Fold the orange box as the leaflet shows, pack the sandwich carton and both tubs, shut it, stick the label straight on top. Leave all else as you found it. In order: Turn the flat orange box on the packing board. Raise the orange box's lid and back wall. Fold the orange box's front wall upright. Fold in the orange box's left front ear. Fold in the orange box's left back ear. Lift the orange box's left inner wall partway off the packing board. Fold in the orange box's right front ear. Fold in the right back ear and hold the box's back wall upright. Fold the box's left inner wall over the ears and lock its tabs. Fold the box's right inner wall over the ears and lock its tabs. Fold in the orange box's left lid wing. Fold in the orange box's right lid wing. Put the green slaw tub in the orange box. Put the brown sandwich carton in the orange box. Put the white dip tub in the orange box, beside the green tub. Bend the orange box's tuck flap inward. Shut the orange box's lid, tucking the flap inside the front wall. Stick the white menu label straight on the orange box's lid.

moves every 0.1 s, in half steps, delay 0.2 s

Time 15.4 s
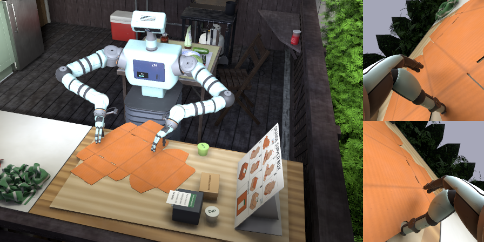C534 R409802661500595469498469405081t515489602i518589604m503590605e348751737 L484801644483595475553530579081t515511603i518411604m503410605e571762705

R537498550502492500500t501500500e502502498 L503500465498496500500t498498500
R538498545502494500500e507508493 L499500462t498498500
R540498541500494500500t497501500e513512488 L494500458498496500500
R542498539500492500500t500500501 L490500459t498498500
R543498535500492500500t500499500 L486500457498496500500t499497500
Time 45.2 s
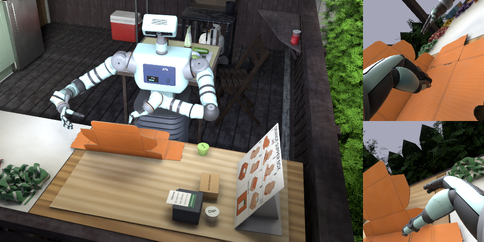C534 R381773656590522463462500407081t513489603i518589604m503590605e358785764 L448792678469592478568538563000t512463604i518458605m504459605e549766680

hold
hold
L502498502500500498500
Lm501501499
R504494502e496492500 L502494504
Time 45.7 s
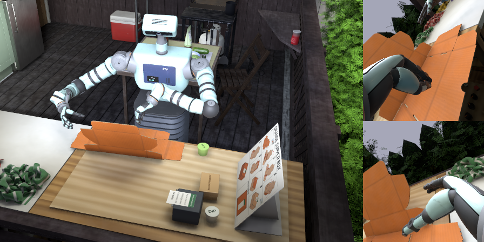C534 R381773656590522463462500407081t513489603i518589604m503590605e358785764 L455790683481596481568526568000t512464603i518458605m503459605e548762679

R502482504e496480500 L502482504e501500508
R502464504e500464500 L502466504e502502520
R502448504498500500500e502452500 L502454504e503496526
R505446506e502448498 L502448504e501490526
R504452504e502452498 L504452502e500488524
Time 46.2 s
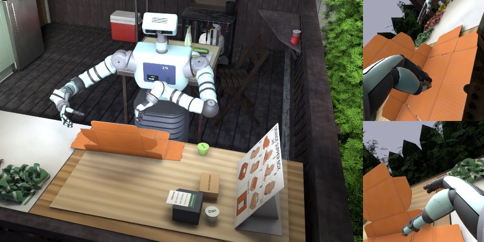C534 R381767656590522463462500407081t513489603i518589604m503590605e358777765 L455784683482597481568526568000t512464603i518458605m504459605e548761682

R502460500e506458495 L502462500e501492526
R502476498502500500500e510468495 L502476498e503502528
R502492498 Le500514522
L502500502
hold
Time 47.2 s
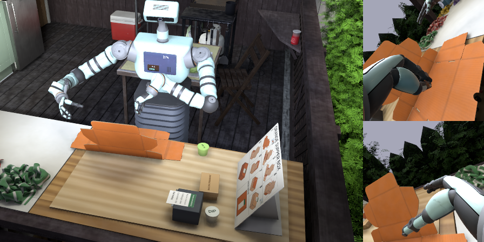C534 R381758655590522463462500407081t513489603i518589604m503590605e359768764 L455775683482597481568526568000t512464603i519457605m504459605e548761688

Lt498532503i497462500m502508469
Lt500540499i497467498m501502467
Li495476495m500496476
Lt501517496
Lm500498496
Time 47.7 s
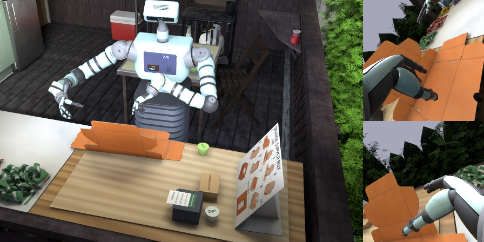C534 R381758656590522463462500407081t513489603i518589604m503590605e359768764 L455775683482597481568526568037t511495607i517422607m505468574e548761688

Lt501502499i499499499
R506498503500496504500 L502498502t501492501i499504501m500499499
R517504504498486516500 L502504504500498500500t501488498i500509500
R524510504497476528500 L505510506500496502500t500486492i500514493
R528512503495470533500 L505512508t500487487i500515487
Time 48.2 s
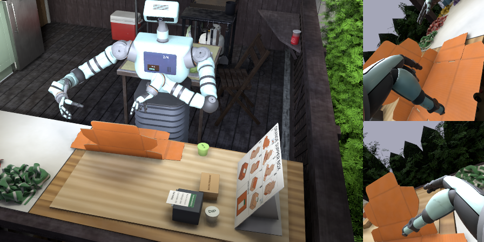C534 R382758656591525466465499406081t513489603i518589604m503590605e359767763 L455775683482597481568526568055t513506604i513413604m505464562e548762689

R530510503495470535500 L505512508498496500500t500490489i500511488
R530510503495470535500 L503512508498496500500t500498498i500502498
R531510505495470533500 L503512506498496502500t500493498i501506499m500500499
R531512505497470532500 L505512506t500498498i500501498m500500501
R531512505497470532500 L505512508498496500500t500497497i500501497
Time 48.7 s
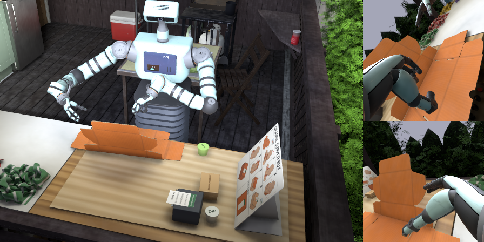C534 R389763657585551488494488401081t513489603i518589604m503590605e359764755 L456779685482596480566527570031t513491593i513431594m505463562e548766691

R531510505495472533500 L505512508498496500500t500500499i500500499m500500501
R533510505495472533500 L503512506i500501500
R533512505497470532500 L503512506498496502500
R533512505495470533500 L505512508
R535512505493470533500 L505512508498496502500
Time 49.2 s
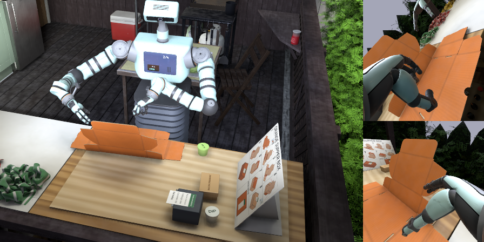C534 R396768658568573506522487403081t513489603i518589604m503590605e360760748 L456783686482596478564528572026t513487590i513434591m505463563e548768692

R534512503493468531500 L503512506
R534512501493468529500 L503512506500496500500
R536512498491466527500 L503512506500496500500
R538512496488464523500 L505512508498496502500
R538512494488464521500 L505512508
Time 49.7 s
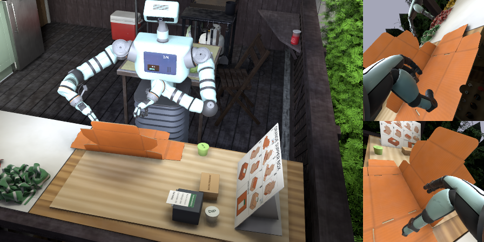C534 R405774659537591518556493417081t513489603i518589604m503590605e364756737 L456788687481595477560530574026t513487590i513434591m505463563e548773695

R539514492486464518500 L503512506498498500500
R537514490485462516500 L503512506498496500500
R537512488485460514500 L503512508
R537514486483460512500 L503512508498496502500
R537516486483460510500 L505512508
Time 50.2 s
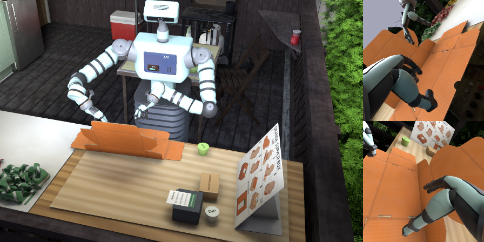C534 R413778657516597515580496440081t513489603i518589604m503590605e370757730 L457792688481595475558531575026t513487590i513434591m505463563e548775698

R537522486485462510500 L505512508500496502500e502504504
R535538486485462510500 L503512506
R531556489485466508500 L503512506498496500500
R521576494490478505500 L503512506498496500500
R510584499496490502500 L501512508
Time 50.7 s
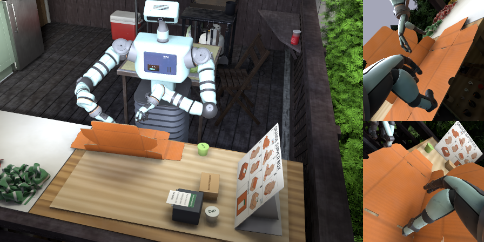C534 R422786652503600504597498475081t513489603i518589604m503590605e380759722 L457796689481595474555532577026t513487590i513434591m505463563e549778700

R502574502 L501512508498496502500
R500550502 L503510506
R502524504 L502506504
hold
hold
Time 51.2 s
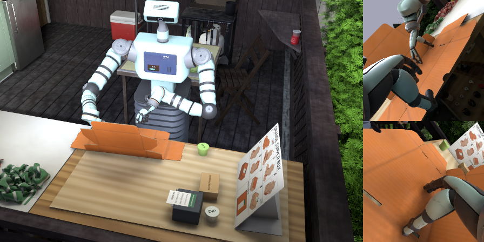C534 R425805650502600500599498485081t513489603i518589604m504590604e387767722 L457799691481594472552534578026t513487590i513434591m505463563e549781702

R500512500m501499502
hold
Rt501501500m501499502
L500496498
Rt501502501
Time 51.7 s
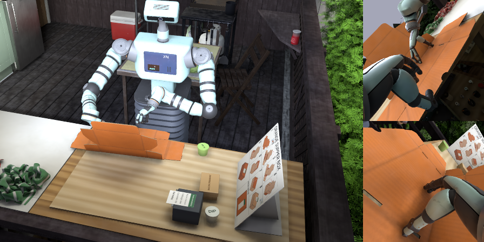C534 R425805650503600499599497485081t512489603i518589604m503590604e387767722 L457800691481594472552534578026t513487590i513434591m505463563e549781702

Rm501499502 L502498498
Rt501502501
Rm500499503
hold
L502506500
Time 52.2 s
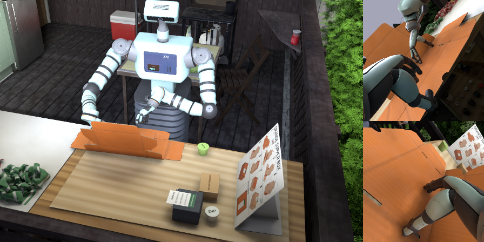C534 R425805650503600499599497485081t513489603i518589604m504590605e387767722 L457800691481594472552534578026t513487590i513434591m505463563e549780702

L502516498
L504522498
R502514502503500508500 L504524498
Rm500499501 L504522498e506496497
Rm500499501 L504522496
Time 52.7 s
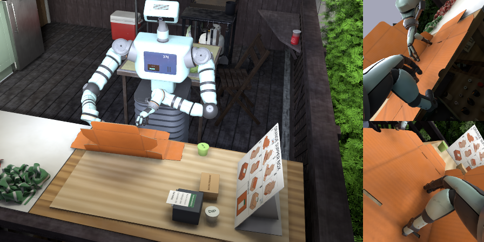C534 R425804650503600498599496485081t513489603i518589604m504590606e387767722 L458804690481594472552534578026t513487590i513434591m505463563e550781703

L503516490
L500504482
Rm500499501 L498496478
L498492480
L498476478502500498500
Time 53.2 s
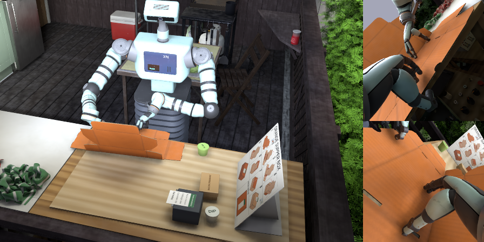C534 R425805650503600498599497485081t513489603i518589604m504590605e387767722 L457808687481594472552534578026t513487590i513434591m505463563e551779701

L497456474506500495500e490474477
L497448470508500495500t499499500e489468471
L497446466508500495500t499498499e489466471
L494450460508500495500t499497499e489466473
Rm501498501 L493456452e489464475
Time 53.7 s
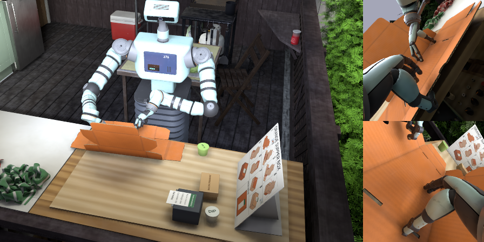C534 R425805650503600498599497485081t513489603i518589604m503590605e387767722 L457799680484596476553529580027t514489591i513435591m505463563e549773696

L493466446t498496498e494466477
L492478444502500500500e496470480
L494490442t499496498e496474484
L494500440e497478488
L492512442
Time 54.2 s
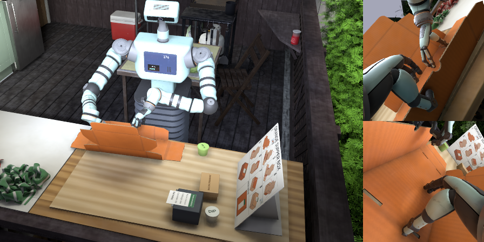C534 R425805650503600498599497485081t513489603i518589604m503590605e387767722 L455792668486597479553526581026t514487591i513435591m505463563e548766691

Rm502498502 L492522444
L495534452
L498542460
L499550468t499499500
L497562470
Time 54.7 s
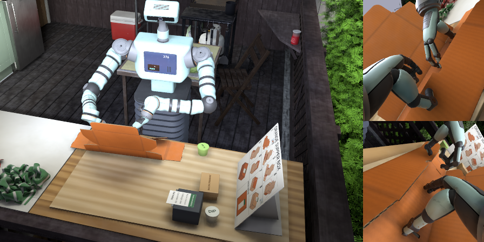C534 R425805651502600498599497485081t513490603i518589604m502590605e387767722 L453798654485597479553526581024t515486589i513435591m505463563e546763689

L497564474t498502501
R494506484502500500500m504497501 L495506486502500500500t498505503
Rt500499500m504496501 Lt498508504
Lt497509503
Rt498500500 Lt498507502
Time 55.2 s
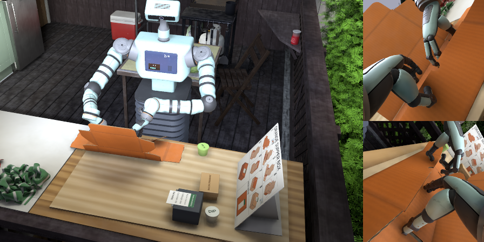C534 R425805650503600498599497485081t515489603i518589604m504591605e388767722 L452799652486597480553524581022t513483589i513435591m505463563e545764689

Rt496501500 Lt499506502
Rt496501500m500496501 Lt500506502
Rt497501500 Lt500504501
hold
R500500502
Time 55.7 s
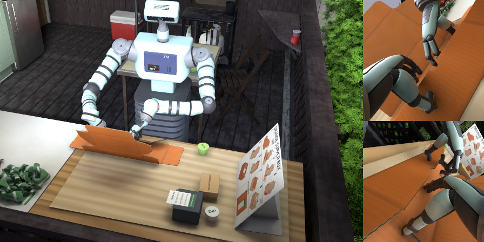C534 R425805650503600498599497485081t513489603i518589604m504590605e387767722 L452799652485597480553525581028t513489591i513435591m505463563e545764689

R500496500 Lt501501500
R502496496502504504500 Lt501500500
R503496492502508504500
R503496490503510506500t501500500m499497501 Lt501499500
R503500490503508506500 Lt501499500
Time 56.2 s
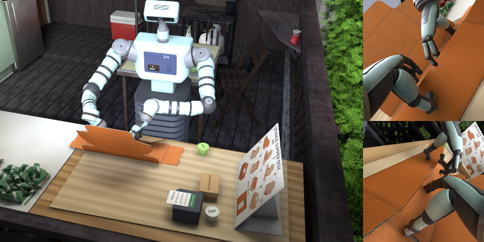C534 R426804649501600499598499482081t511490603i518589604m506588606e387767721 L452799652485597480553525581028t513490591i513435591m505463563e545764689

R502508496m498500500 Lt501499500
R500516500 Lt501499500
R500522500m497501500 Lt501499500
R500526498m497502501 L500506496500502500500
R498526498502502504500 L501510490498510500500t502499500
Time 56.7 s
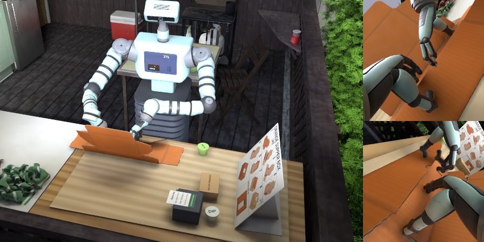C534 R426804648500600499598499479081t512490603i518589604m505587605e388766721 L452799652485597480553525581027t513488591i513435591m505463563e545764690

Rm496503502 L502514484496514500500
Rm496504502 L500518480
Rt501500500 L498524476t499498500
Rt502500500m497505502 L495530472
L495534470t497497500
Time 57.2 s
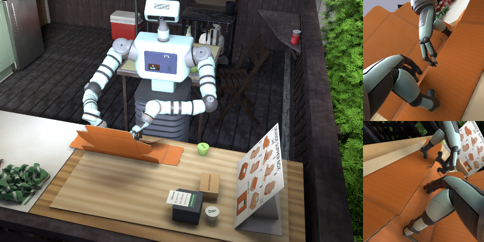C534 R426805649502600498598498478081t511489603i518589604m503587605e389767721 L452799651484596479559526576027t518489591i513435591m505463563e547762689

Rt502500500m500505501 L493532475498500500500t496498500
Lt498498500
Rm503503502 Lt497498500
Rm504503502
L496526482
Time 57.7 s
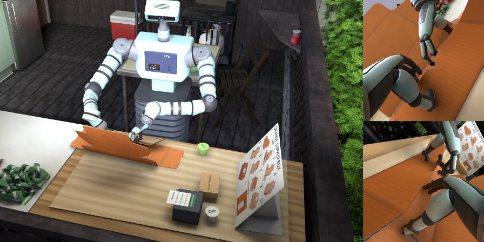C534 R426805649502600498597497478081t513490603i518589604m499590605e389767721 L452800650484597479559526576026t515487590i513435591m505463563e546762689

R499524494t501500499m505502501
Rt500500499m504502501
Rt500500499m504502501
Rm505502501
Rt500499501m505501501
Rt499499501m506501501 Lt497499500
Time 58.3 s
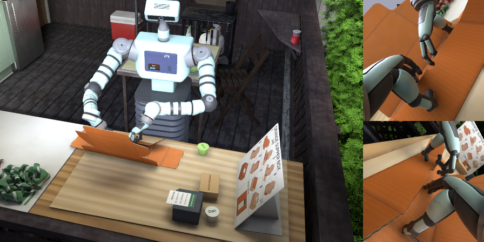C534 R426805648502600497597497477081t513490602i518589604m500591605e389767721 L452800650484597479559526576026t514487590i513435591m505463563e546762689

hold
Rm507501501
hold
Rm508501501 Lt497499501
Rm508500501
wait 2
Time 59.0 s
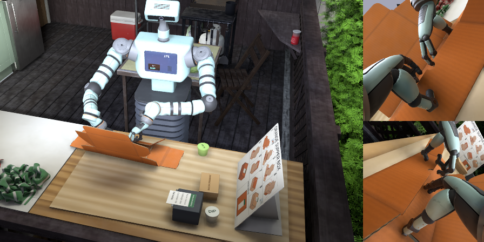C534 R426805648502600498597497477081t513489603i518589604m503592605e389767721 L452800650484597479559526576026t514488590i513435591m505463563e546762689

Rm507498501
Rt499501500
hold
Rm506497502
Rm506496502 Lt496498501
Rm505496502
Rm505495502
Rt499502500
Rm505494502
Rt500503500m504494502
Rt500503501m504493503
Rt500504501
Lt497497501
Rt500505501m504492502
Rt501505501
Rt501505501m503492502 Lt496497501
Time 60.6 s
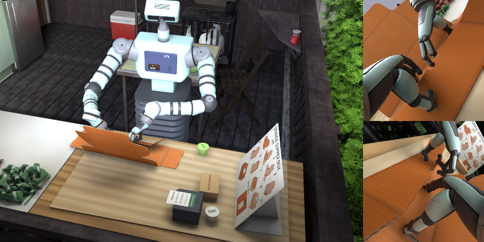C534 R426805648502600498597498477081t512491603i518589604m504592605e389767721 L452800650484597479559526576026t514488590i513435591m505463563e546762689

Rt501504501m503491503
Rt501503500
hold
Rm503490503
hold
hold
Rm503490502
hold
Rm503490502
Rt501501500m503490502 Lt496496501
Rm503489502
hold
Rm502489503
hold
hold
hold
hold
hold
Rm503488503
hold
hold
Rm503488502
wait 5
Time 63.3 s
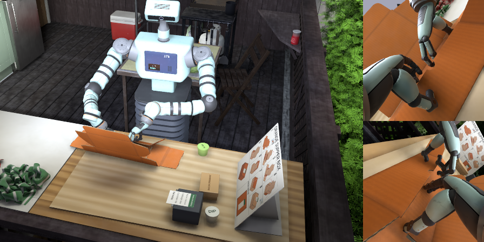C534 R427805648502600498597498478081t513493603i518589604m503590605e389767721 L452800650484597479559526576026t514488590i513435591m505463563e546762689

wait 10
Rt500501501
hold
hold
Rt500501500
Lt496496502
Rm503488503
hold
hold
hold
hold
hold
hold
hold
hold
Rm503488502
L499518488
L503490508t496495502e512496499
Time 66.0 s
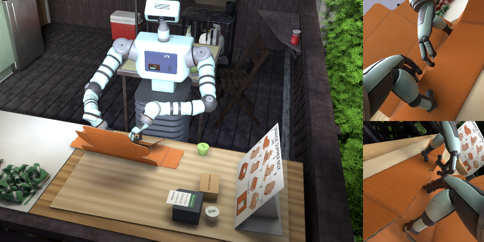C534 R427804648502600498597497477081t513493603i518589604m503590605e389767721 L452800650484597479559526576026t514488590i513435591m505463563e546762689

L509466531e522490498
L514458557
Rt496502500 L516464575t500499500
Rt495502500 L516472583t502503499
Rt494502500 L521474570504500500500t503504498
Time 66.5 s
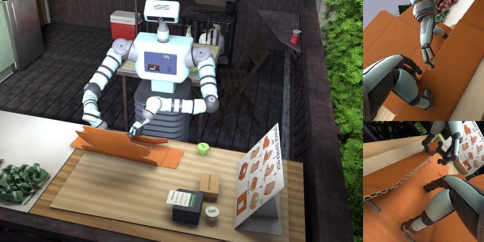C534 R427805647502600499597498478081t517492603i518589604m507589605e389767721 L454793659484596479559527576022t510483592i513435591m505463563e550762689

Rm499489503 L533462531512500503500e534482499
Rt494502500 L548454493523500506500
Rt494502500m499489503 L561458470531500509500
Rm498488503 L568468459535500513500
L568478461534498517500
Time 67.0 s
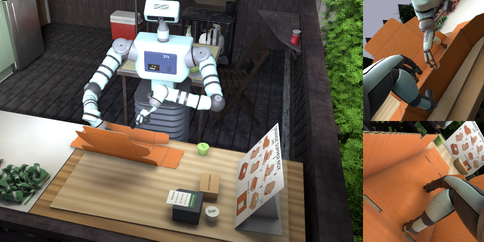C534 R427805648502600498597498478081t514493603i518589604m506590605e389767721 L464783668480597489558520579025t513487590i513435591m505463563e562757690

Rt495502500m498488503 L567488469530494521500
Rm498488503 L566500477525492526500
Rm497488503 L563508484523490528500
L561512488523490528500
Rm497489503 L561514488521490528500
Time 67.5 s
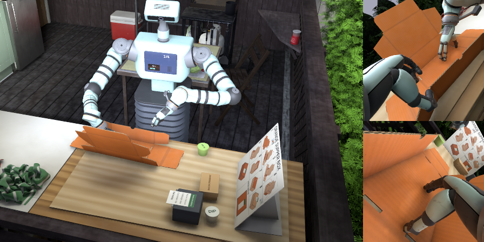C534 R427805648502600498598497478081t513493603i518589604m505590605e389767721 L482780661461591514552509585025t513487590i513435591m505463563e583753699

L559514488521490528500
Rt498502500 L559514488523490528500
L559516488523490528500
L551512487519492524500
Rt499501500 L527506491510496515500
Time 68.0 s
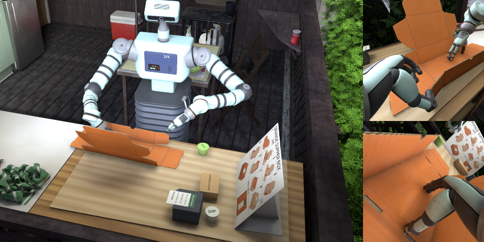C534 R427804648502600498598497478081t512493603i518589604m504589605e389767721 L499782659436572526541503591025t513487590i513435591m505463563e597754713

Rm497489503 L506502495
hold
Rt500501500
hold
hold
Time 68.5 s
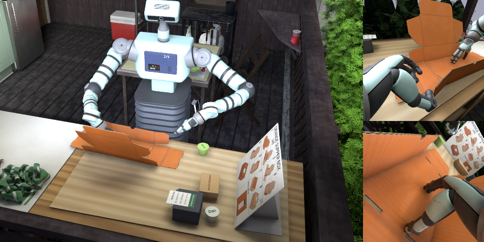C534 R427804648503600498598497479081t512493603i518589604m504589605e389767721 L504783658429564529538501592025t513487590i513435591m505463563e598755716

Rt501501500 L496502496
Rm496490502 L494504497
L494502499
Rt501501501
Rt502501501
L496500496
hold
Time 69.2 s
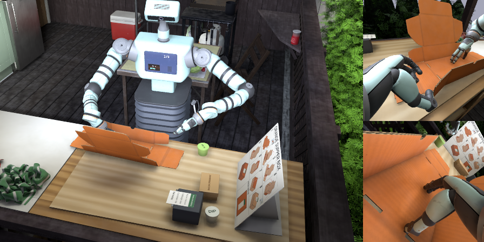C534 R427805648502600498598497479081t512493603i518589604m504589605e389767721 L504784658429564529538501592025t513487590i513435591m505463563e598756716

Rm496491503
Rt503501500
Rm496492503
hold
hold
Rt503501500
Rt504501500
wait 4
Rm496492503
Rt504500501
hold
hold
hold
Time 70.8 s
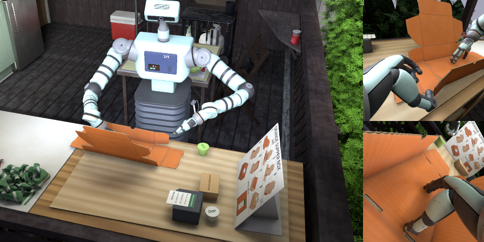C534 R427804648502600498598497479081t513493603i518589604m504589605e389767721 L504784658429564529538501592025t513487590i513435591m505463563e598756716

hold
hold
Rm495493502
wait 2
Rt503501500
hold
Lt500501502i500498503m500500501
Lt501506509i500491510m500498515
Rm496493502 Lt503514513i502483513m499485532
Lt501520510i503483509m498457538
Rm496494502 Lt499517504i504488503m499455527
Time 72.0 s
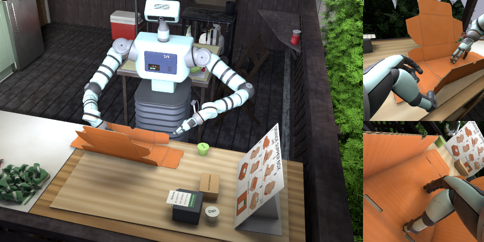C534 R427804648502600498598497480081t514493603i518589604m503589605e389767721 L504784658429564529538501592038t514493599i513424602m505461580e598756716

Li503494499m500465510
Lt498504499m500482500
hold
Lm500496499
Rt502501500
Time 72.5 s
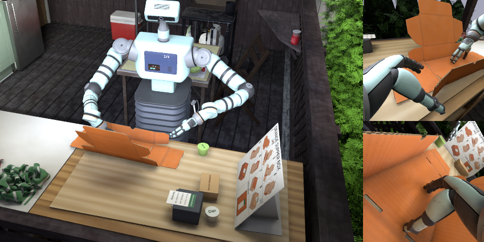C534 R427805648502600498598498480081t514493603i518589604m503589605e389767721 L504784658429564529538501592081t513510603i517413605m503413606e598756716

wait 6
L500500496
R500524496505502508500 L504500498502498500500 B500500498
R507524493505500508500 L510500499502496498500 B500500493
R517524490505498508500 L516498500500496498500 B500500488
R523524487503496508500m496494503 L524500501500494500500 B500500485
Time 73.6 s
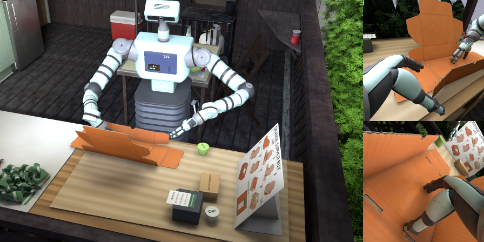C534 R427805648502600499598498480081t514493603i518589604m503589605e389766721 L504784658429564529538501593081t512511603i517412605m503411605e598755715

R526524485503496508500 L529500503500492500500 B500500483
R530524484505496507500 L529498504500492500500 B500500481
R530524483503496508500t501501501 L529500504502494500500 B500500481
R528524485503496508500 L525500502502494500500 B500500482
R522524488503496508500 L520502500500494500500 B500500485
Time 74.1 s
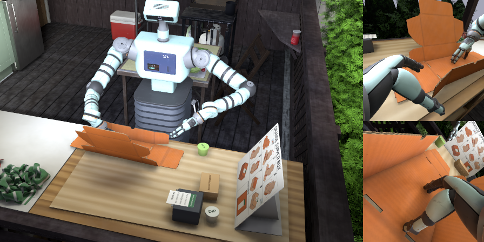C534 R427804648502600499598498479081t514493603i518589604m503590605e393764721 L504784658429565528538501593081t512511603i517412605m503411605e600751714

R513524491t501501500 L514500499500496500500 B500500489
R505524495 L508500498 B500500493
R499524496504502507500 Li500499500
hold
R494524499
